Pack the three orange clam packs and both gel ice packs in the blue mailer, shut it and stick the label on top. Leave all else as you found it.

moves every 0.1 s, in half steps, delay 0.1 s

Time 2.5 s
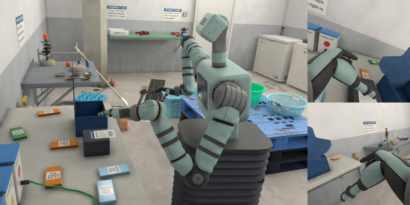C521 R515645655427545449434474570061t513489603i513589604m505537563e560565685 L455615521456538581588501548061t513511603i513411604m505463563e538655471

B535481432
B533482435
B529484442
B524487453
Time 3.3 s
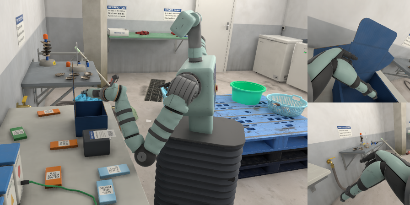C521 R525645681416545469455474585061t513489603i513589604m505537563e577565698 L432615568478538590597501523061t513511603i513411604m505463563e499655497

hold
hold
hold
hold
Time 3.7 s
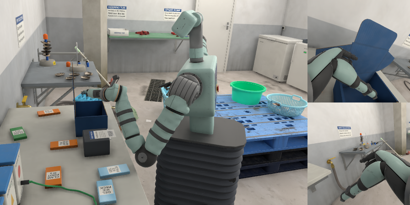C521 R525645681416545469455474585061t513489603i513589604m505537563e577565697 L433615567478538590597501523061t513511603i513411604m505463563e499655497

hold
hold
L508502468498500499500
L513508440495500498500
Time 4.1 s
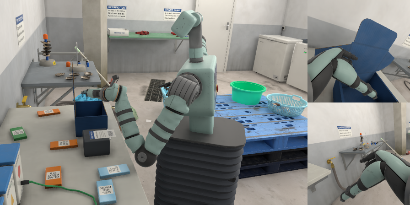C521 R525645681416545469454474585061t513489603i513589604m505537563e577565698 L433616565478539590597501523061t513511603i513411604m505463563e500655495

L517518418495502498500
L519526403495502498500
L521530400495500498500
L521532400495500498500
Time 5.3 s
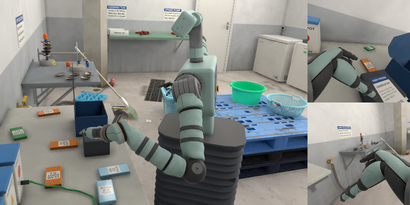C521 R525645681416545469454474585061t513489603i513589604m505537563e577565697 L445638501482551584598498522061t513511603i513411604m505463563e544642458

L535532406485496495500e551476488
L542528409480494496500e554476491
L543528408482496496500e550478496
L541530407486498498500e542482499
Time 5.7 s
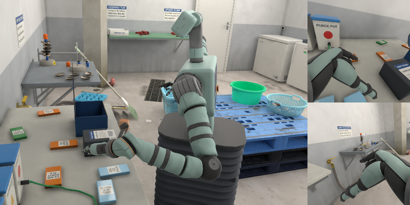C521 R525645681416545469455474585061t513489603i513589604m505537563e577565698 L453645480481561577597498525061t513511603i513411604m505463563e555637456

L541534409487498499500e534488502
L538538410488500497500e524494504
L533542416488500497500
L529546430487500499500
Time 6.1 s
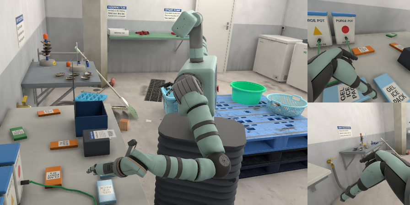C521 R525644681416545469455474585061t513489603i513589604m505537563e577565698 L462654460481568571597499526061t513511603i513411604m505463563e561636457

L520540454490500498500
L510530478
L503516493496500498500
hold
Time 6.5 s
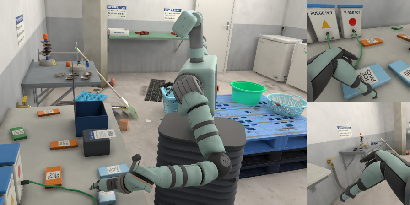C521 R525645681416545469455474585061t513489603i513589604m505537563e577565698 L464662453482572568597500526061t513511603i513411604m505463563e561637458

L500498500
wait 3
L500496500
L500494500
hold
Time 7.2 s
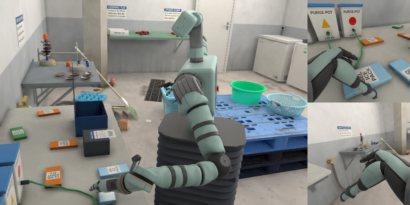C521 R525645681416545469455474585061t513489603i513589604m505537563e577565698 L464662453482572567597500526061t513511603i513411604m505463563e561637458

hold
L500498500
hold
L500508504t500495501i500505501
L500526511t500489501i500510501
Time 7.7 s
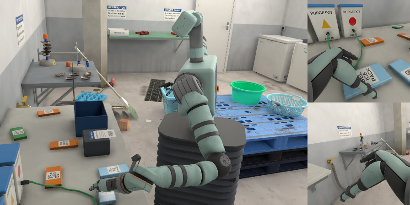C521 R525645681416545469455474585061t513489603i513589604m505537563e577565698 L464662454482572567597500526059t513510604i513412604m505463563e561637458

L500530511t500488501i500512501
L501522507t500487500i500513500
L500510504t500488500i500513500
Lt500498500i500503500
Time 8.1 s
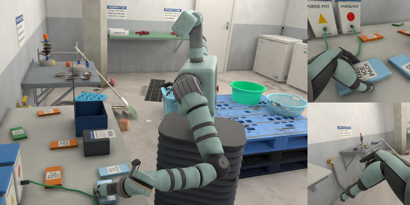C521 R525645681416545469455474585061t513489603i513589604m505537563e577565698 L464668455482572567597500526037t513495604i513428605m505463563e561640461

Lt500493500i500506500m500500499
Lt500488500i500511500m501500497
Lt500485499i500514499
Lm500500497
Lt500485499i501514499m500500497
hold
L501490498m500500497
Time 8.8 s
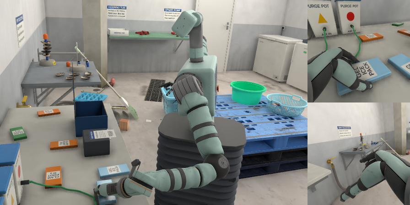C521 R525645681416545469455474585061t513489603i513589604m505537563e577565698 L464667456482572567597500526036t513494604i513429605m505463558e561640461

L501474498
L500456500
L502444501m500500498e505480483
L502446501
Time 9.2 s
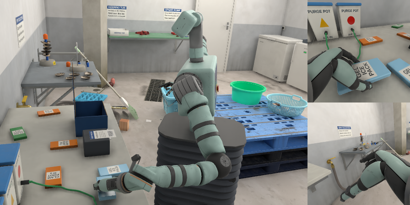C521 R525645681416545469455474585061t513489603i513589604m505537563e577565697 L464660455482572567597500526036t512494604i513429605m505463556e562636458

L500458500
L500476500m500499498
L500488500
hold
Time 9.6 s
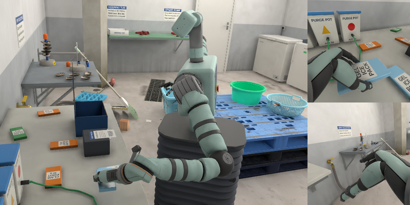C521 R525645681416545469455474585061t513489603i513589604m505537563e577565698 L464654455482572567597500526036t512494604i513429605m505462553e563633455

hold
hold
L495482511498500499500
L487464525495500498500
L473458547491502496500
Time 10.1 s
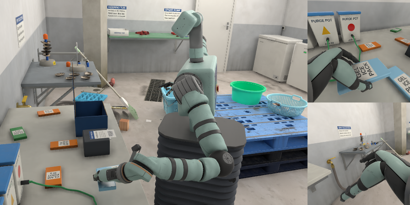C521 R525644681416545469455474585061t513489603i513589604m505537563e577565698 L463652457483573566597500526036t512494604i513429605m505462553e562631454

L461460568489502495500e468482475
L455464583490502493500e455486473
L452468588492502494500
L453472591491502496500
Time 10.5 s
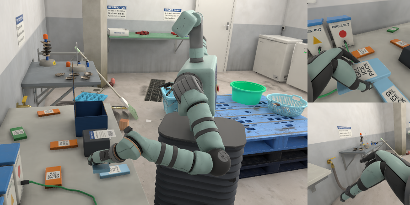C521 R525645681416545469455474585061t513489603i513589604m505537563e577565698 L455644472487579560597497525036t512494604i513429605m505462553e552627448

L457474592491502496500
L460476594493500497500e416486482
L463476593493500497500e406486489
L466474596491502496500t502485499e397476489
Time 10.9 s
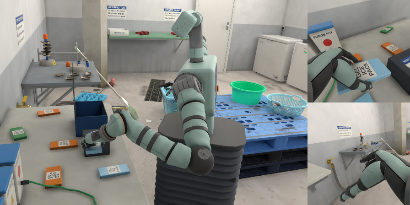C521 R525645681416545469455474585061t513489603i513589604m505537563e577565697 L445639493490583555597496524036t512494604i513429605m505462553e534623443

L471474599491502496500e390468497
L476474599490500498500e386464506
L480474598490500498500e382466520
L482474599492500499500e380472534
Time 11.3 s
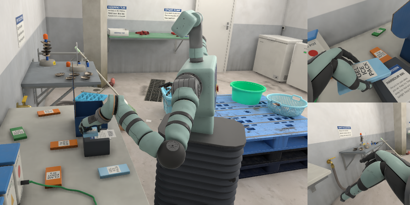C521 R525645681416545469455474585061t513489603i513589604m505537563e577565698 L439635515492587548597495524036t513494604i513429605m505462553e508616445

L484474600491500500500e379482551
L484474600489500500500e381492570
L484476600490502498500e387496586
L483478602490502498500e397498599
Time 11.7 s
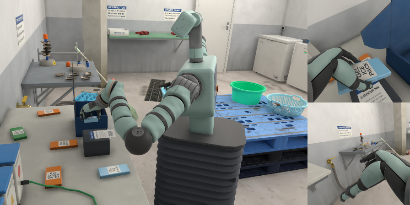C521 R525644681416545469455474585061t513489603i513589604m505537563e577565697 L435630537493591541597497525036t513494604i513429605m505462553e483613460

L481480601489500500500
L477480601489500500500
L475484601489500500500
L471488599489498500500
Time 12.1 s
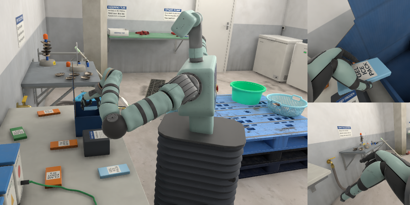C521 R525645681416545469455474585061t513489603i513589604m505537563e577565698 L430627559494595532597498525036t513494604i513429605m505462553e464610484

L469492595489498500500
L465502594489500500500e472496612
L465514589487500499500e484502609
L473534565490500498500
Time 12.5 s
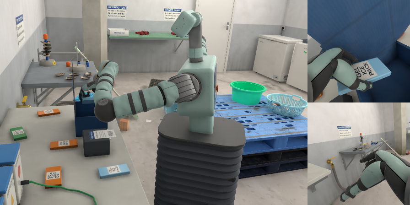C521 R525645681416545469455474585061t513489603i513589604m505537563e576565697 L423628581494597522596500526036t513494604i513429605m505462553e458608509

L485552539492500499500
L494564515
L498568499
L501568494
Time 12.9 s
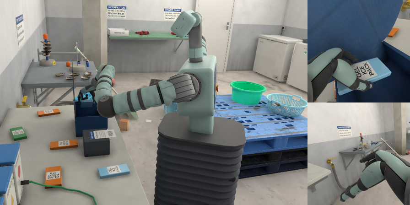C521 R525645681416545469455474585061t513489603i513589604m505537563e577565697 L420640589495599516596500527036t513494604i513429605m505462553e460614515

L502566496
L503562497
L503556499
L502544496
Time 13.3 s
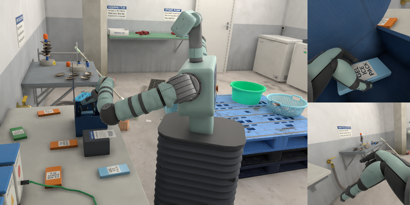C521 R525645681416545469455474585061t513489603i513589604m505537563e577565697 L420655588495599517596500526036t513494604i513429605m505462553e463620515

L502532496
L502526496
L502526496
L501524498t499486499
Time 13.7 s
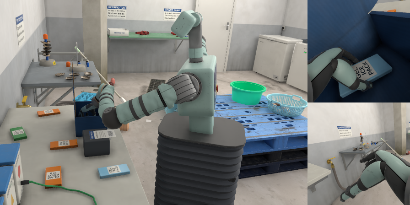C521 R525645681416545469455474585061t513489603i513589604m505537563e577565697 L420662588495598517596500526036t513494604i513429605m505462553e464623514

L503518499
L503510499
hold
hold
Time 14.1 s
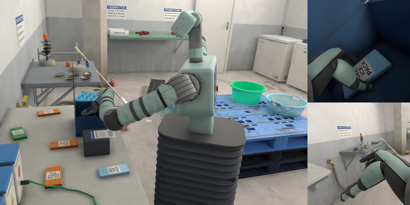C521 R525645681416545469455474585061t513489603i513589604m505537563e577565697 L420666589495598517596500527036t512494604i513429605m505462553e465624514

L501498498498500499500t500493500i501507500
L501498498496500498500t500501500i500501500
L501496498498500499500i500499500
L502494496502500501500t500501500i500498500e497492497
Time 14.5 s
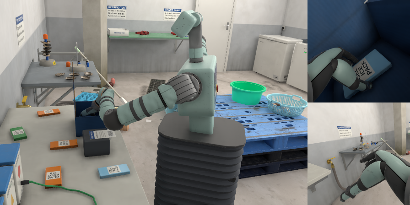C521 R525645681416545469455474585061t513489603i513589604m505537563e577565697 L420666588496599515596500527038t512495604i513428605m505462553e465624515

L502484496t500502500i500498500
L502468496t500503500i500497500
L503450499t500508500i500492500m500501503
L506434501t500512499i500487499m500500505
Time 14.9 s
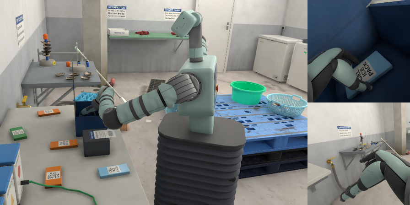C521 R525645681416545469455474585061t513489603i513589604m505537563e577565698 L420662588495599516596500527042t512498604i513425605m505462553e463622514

L507422499t500511499i500488499m500500505
L508416497502500501500m500500505e484468502
L514416489504498502500m500501504e484468493
L520422474506496501500t501501500m500501504e488474477
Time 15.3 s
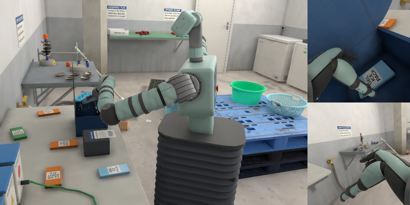C521 R525645681416545469454474585061t513489603i513589604m505537563e577565697 L421645588495598518596500527060t512510603i513413604m505463559e460616514

L532446447510496502500
L545472419512494503500
L547490405512494503500
L542500400512494503500
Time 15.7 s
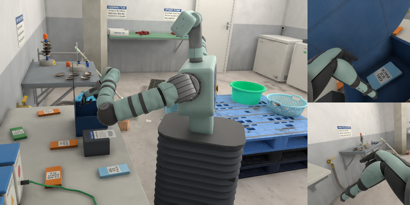C521 R525645681416545469454474585061t513489603i513589604m505537563e577565697 L429635575492596525595500530060t513511603i513413605m505464562e462615497

L537504398510494502500
L532506398510494502500
L522508396512494503500
L512510394513494501500
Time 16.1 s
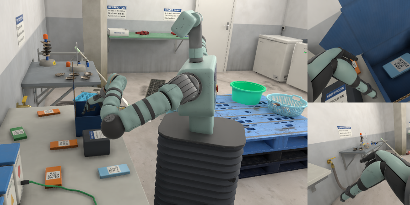C521 R525645681416545469454474585061t513489603i513589604m505537563e577565697 L435636554488594533594500534060t513511603i513413605m505464562e473616472

L499508394512494503500
L489508397512494503500e589476408
L482510398512496503500e590470420
L475510399511494505500
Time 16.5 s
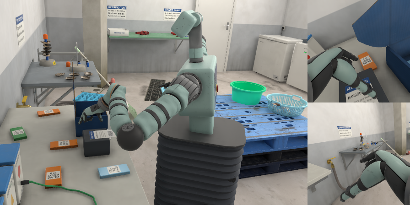C521 R525644681416545469455474585061t513489603i513589604m505537563e577565697 L434638531485590542592498538060t513511603i513413605m505464562e492610451

L469512403511494505500
L465512406513494506500
L463516405512494508500
L465520406510494507500
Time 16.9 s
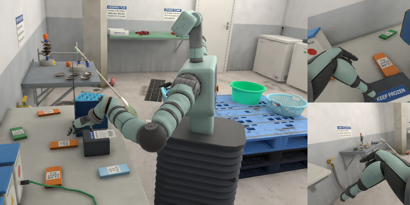C521 R525645681416545469454474585061t513489603i513589604m505537563e577565698 L426642510480585549591498541060t513511603i513413605m505464562e508603442

L467526407510494507500
L467528407510494507500
L470534410512494508500
L473540413511494509500
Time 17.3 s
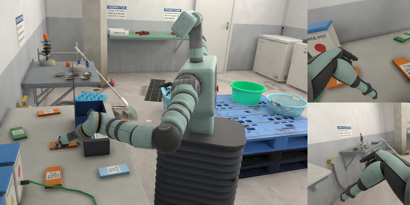C521 R525645681416545469454474585061t513489603i513589604m505537563e577565698 L419647492475580554590498544060t513511603i513413605m505464562e514603439

L477546424509494509500
L482548437509494509500
L489542460508494506500
L495532482505496502500
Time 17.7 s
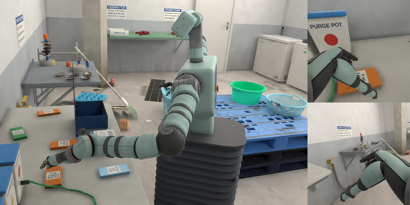C521 R525645681416545469454474585061t513489603i513589604m505537563e577565698 L413658474467573560588500548060t513511603i513413605m505464562e516608440

L500514496
L503500499
hold
hold
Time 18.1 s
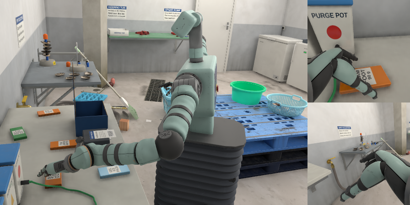C521 R525645681416545469454474585061t513489603i513589604m505537563e577565697 L412661473466572561587500549060t513511603i513413605m505464562e516609440

hold
hold
L500516504t500494501i500506501
L499532506t500489501i500511501
L499528506t500487501i500512500
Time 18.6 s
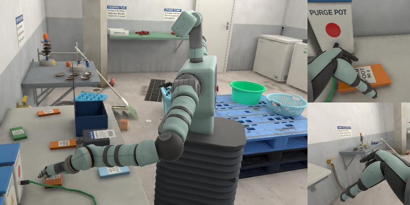C521 R525645681416545469455474585061t513489603i513589604m505537563e577565698 L412666474466572561587500549053t513507604i513419606m505464562e515612441

L499514502
L502504501t500493499i500507499
Lt499495499
Lt499503499i500502500
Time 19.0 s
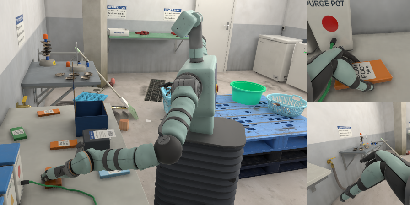C521 R525645681416545469455474585061t513489603i513589604m505537563e577565697 L412668474466572560587500549039t513497605i513428605m505464562e515614442

Lt499497500i500506500m500500499
Lt500492501i501511500m500500497
Lt501487500i501514499
Lt500487500m500500497
L503496499t500485500i500514499m500500497
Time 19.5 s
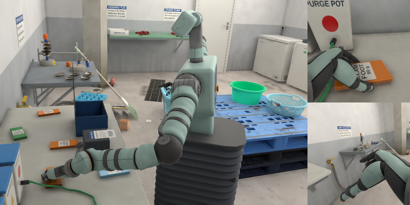C521 R525645681416545469455474585061t513489603i513589604m505537563e577565698 L412668474466572560587500549038t514497605i513430605m505463560e515614442

L503482499
L502464501m500500497
L502448501
L502440501
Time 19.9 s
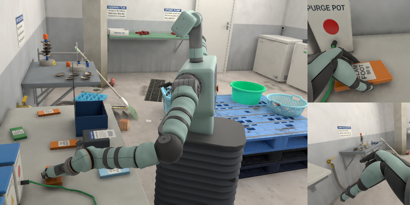C521 R525645681416545469454474585061t513489603i513589604m505537563e577565697 L412663474466572560587500549037t513497605i512430605m505463556e516610441

L502450501m500500498
L502466501
L502482501
Lm500499498
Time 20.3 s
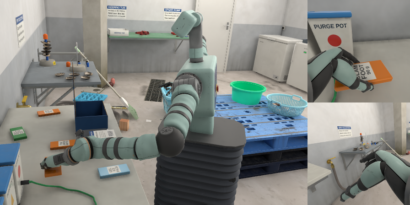C521 R525645681416545469455474585061t513489603i513589604m505537563e577565698 L412654474466572560587500549037t513497605i512430605m505463554e516605439

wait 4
L503496499
hold
L503496499
hold
hold
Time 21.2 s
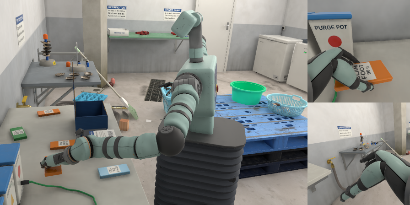C521 R525645681416545469455474585061t513489603i513589604m505537563e577565697 L412654474466572560587500549038t513497605i512430605m505462553e516605439

L509478510498500499500
L515460526495500498500
L527454552494502495500
L538454576492502494500
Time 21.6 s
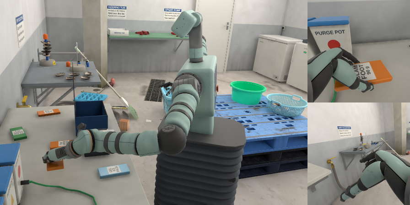C521 R525644681416545469455474585061t513489603i513589604m505537563e577565697 L415648480468575558587499549038t513497605i512430605m505462553e517603438

L544458588490502493500
L544462592492504494500
L543466596492504494500
L542470597492504494500
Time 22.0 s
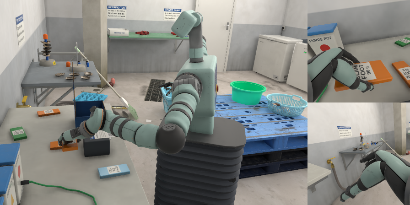C521 R525645681416545469455474585061t513489603i513589604m505537563e577565698 L425640500472580553588499548038t513497605i512430605m505462552e514603439

L539472598492504494500
L537472600492504494500
L531474602490506493500
L524476603490506493500
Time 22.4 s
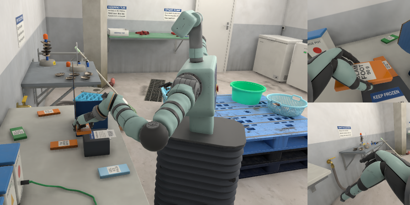C521 R525645681416545469455474585061t513489603i513589604m505537563e577565698 L432635522477585547589499545038t513497605i512430605m505462553e499605446

L514476602489504495500
L502476604488504497500
L490476605488504497500
L482478606487502494500
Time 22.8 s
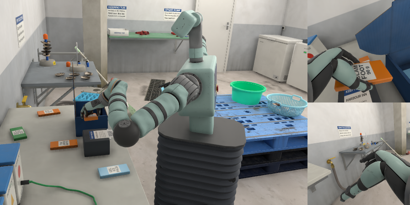C521 R525645681416545469455474585061t513489603i513589604m505537563e577565697 L433631545481590540590500543038t513497605i512430605m505462552e476612466

L475480605489500495500
L472480603489500495500
L469484600489498495500
L467488599491496496500
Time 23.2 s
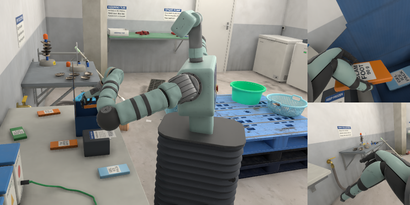C521 R525645681416545469455474585061t513489603i513589604m505537563e577565697 L428629565484593532590500543038t513497605i512430605m505462552e463610487

L465498598490496493500e476492618
L466512592490496493500
L476536559493498497500
L489558526496498498500
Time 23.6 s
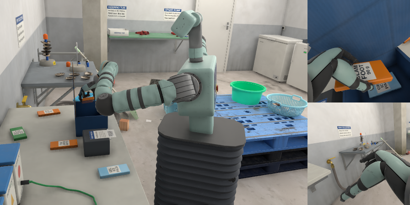C521 R525645681416545469455474585061t513489603i513589604m505537563e577565697 L421632587488597522589500546038t513497605i512430605m505462552e458608516

L496568505
L498568495500500500500
L501568494
L502564496
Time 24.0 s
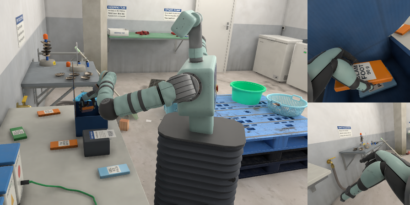C521 R525645681416545469455474585061t513489603i513589604m505537563e577565697 L420648588489597521589500546038t513497605i512430605m505462552e461616517

L503550499
L503536497
L502530496
L502528496
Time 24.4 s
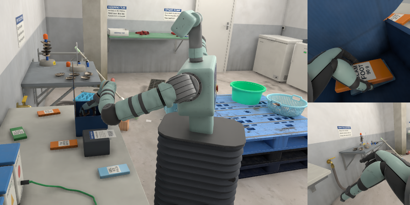C521 R525645681416545469455474585061t513489603i513589604m505537563e577565697 L420657588489597521589500546038t513497605i512430605m505462552e462619517

L502524496
L502520496
L501510498
hold
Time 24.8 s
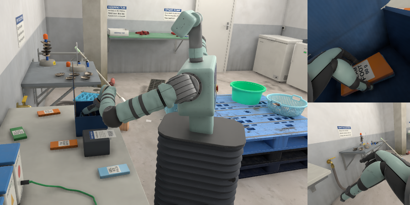C521 R525645681416545469455474585061t513489603i513589604m505537563e577565698 L420663588489597521589500546038t513497605i512431605m505462552e464622517

hold
L501498498498500499500t500488500i501510499
Lt500496500i500503500
Lt500501500i500499500
L502494496502500501500t500501500i500499500
